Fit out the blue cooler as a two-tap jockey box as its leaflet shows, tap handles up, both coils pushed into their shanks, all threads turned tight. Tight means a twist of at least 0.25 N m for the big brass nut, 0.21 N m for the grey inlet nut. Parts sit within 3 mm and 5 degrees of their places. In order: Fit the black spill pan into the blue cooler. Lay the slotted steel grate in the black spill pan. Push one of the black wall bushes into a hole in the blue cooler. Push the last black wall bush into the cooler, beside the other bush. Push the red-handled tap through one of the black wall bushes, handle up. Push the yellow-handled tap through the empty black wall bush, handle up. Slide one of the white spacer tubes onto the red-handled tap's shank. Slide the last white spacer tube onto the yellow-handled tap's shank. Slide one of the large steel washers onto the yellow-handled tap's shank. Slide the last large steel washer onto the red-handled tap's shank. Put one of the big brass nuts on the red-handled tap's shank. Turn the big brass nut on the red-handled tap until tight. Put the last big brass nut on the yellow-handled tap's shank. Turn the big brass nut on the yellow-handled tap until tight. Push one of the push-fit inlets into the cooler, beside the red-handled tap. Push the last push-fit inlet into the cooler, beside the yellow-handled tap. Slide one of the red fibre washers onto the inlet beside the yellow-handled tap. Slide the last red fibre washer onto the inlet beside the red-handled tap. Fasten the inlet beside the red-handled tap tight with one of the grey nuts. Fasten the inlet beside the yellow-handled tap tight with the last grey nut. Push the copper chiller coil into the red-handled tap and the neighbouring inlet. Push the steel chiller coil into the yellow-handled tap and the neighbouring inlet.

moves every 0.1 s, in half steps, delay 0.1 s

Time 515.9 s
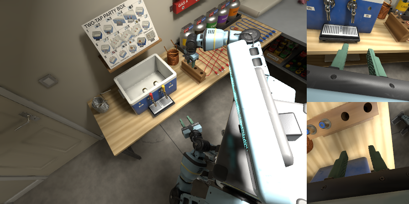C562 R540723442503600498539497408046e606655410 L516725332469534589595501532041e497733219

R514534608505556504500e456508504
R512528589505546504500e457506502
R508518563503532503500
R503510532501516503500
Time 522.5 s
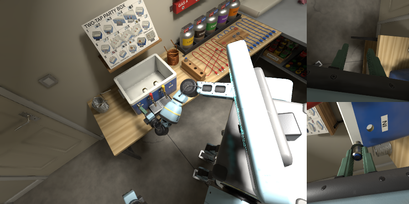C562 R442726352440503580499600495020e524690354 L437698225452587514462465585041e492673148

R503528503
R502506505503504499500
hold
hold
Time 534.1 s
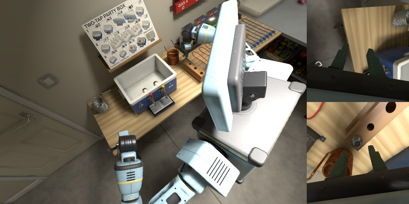C562 R535730474500600500504500400045e600674433 L424698293458587526485465592041e457672205

R499530502e498504499
R501554503501500498496
R501560503
R502552501502500501497
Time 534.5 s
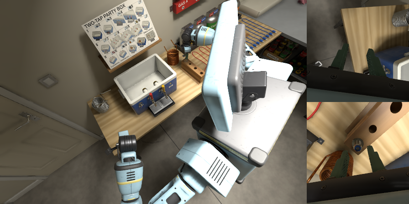C562 R535739474501600500504500400041e599677432 L424698293458587526485465592041e457672205

R502540501
R502530501
R500518500
hold
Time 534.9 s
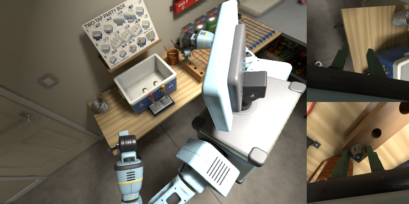C562 R536746474500600501504501400038e599680432 L424698293458587526485465592041e457672205

hold
R500500500500500500462
hold
hold
hold
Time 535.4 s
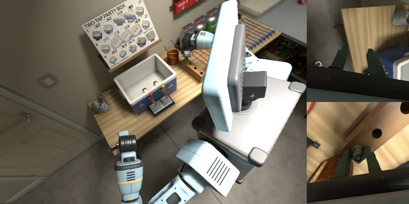C562 R536746475500600501504501400021e599680432 L424698293458587526485465592041e457672205

hold
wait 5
R501490498
R501476498
R500450500
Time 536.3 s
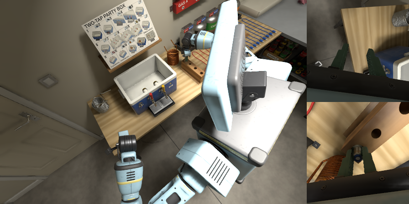C562 R536743474500600501504501400020e599679432 L424698293458587526485465592041e457672205

R498426499499498502500
R495412498497490516500
R492410494495482531500e550470505
R491420491491476544500e563478502
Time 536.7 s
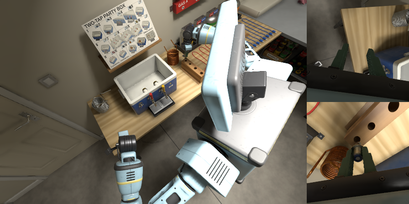C562 R535727474489599499511500401020e606673433 L424698293458587526485465592041e457672205

R488432488490470550500
R487442485491468553500
R486440483490470555500
R487440476490474555500
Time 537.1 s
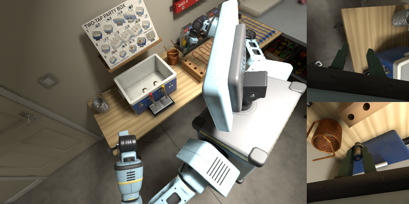C562 R532713470454587486533502405020e618673432 L424698293458587526485465592041e457672205

R485442465491476558500
R484446444491482558500
R479452425491490558500
R476460403491500558500e583504472
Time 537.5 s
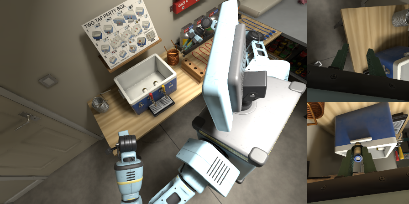C562 R527700457421556473541515410020e631676429 L424698293458587526485465592041e457672205

R474468385490506555500e585494468
R475478376491512549500
R475486381490516542500
R480492400490516533500
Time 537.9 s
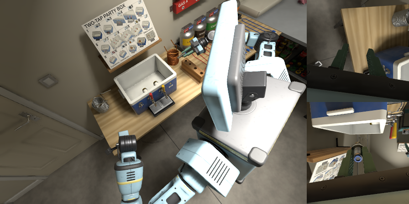C562 R522695434406528478528521406020e646674423 L424698293458587526485465592041e457672205

R485498423494514523500
R487500437495514520500
R486502439494514519500
R488506440494516517500
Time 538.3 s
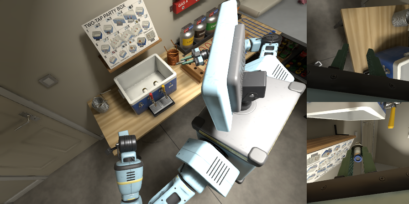C562 R519695419401511488514519403020e649679420 L424698293458587526485465592041e457672205

R489510442494518517500
R489510447494520517500
R489514447494524517500
R488528444494534517500
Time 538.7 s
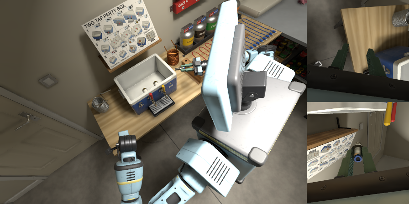C562 R516698406400497507493516402020e648696414 L424698293458587526485465592041e457672205

R488544444492546518500
R492556459490554513500
R497566479489556506500
R501574494488558501500
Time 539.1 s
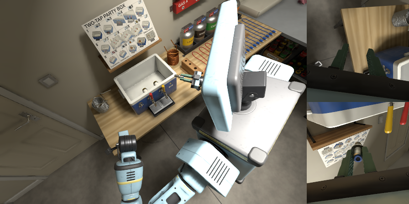C562 R515709399409491541459508409020e639727393 L424698293458587526485465592041e457672205

R504576502487558499500
R505578504487556499500
R503576503487554499500
R504562502490544498500
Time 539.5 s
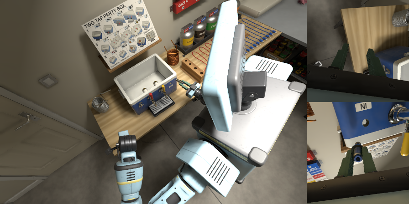C562 R516727400437498578422501437020e627742366 L424698293458587526485465592041e457672205

R504544500495532498500
R503522499496518498500
R500508500
hold
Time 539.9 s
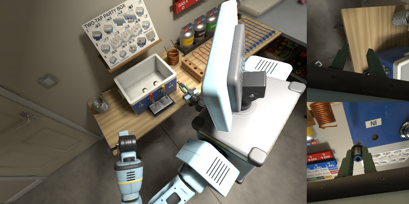C562 R517732400447501585415500447020e621744357 L424698293458587526485465592041e457672205

hold
R482500487502498501500
R463500474503498503500
R455502468503500503500
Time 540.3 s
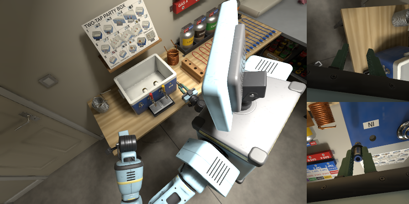C562 R513732398446499584416500446020e618745356 L424698293458587526485465592041e457672205

R457502474503500503500
R465502490
R473500505502500501500
R485500509
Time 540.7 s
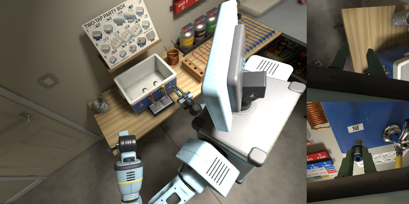C562 R505732395447497584416500447020e610746354 L424698293458587526485465592041e457672205

hold
hold
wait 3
R499502502
R498502504
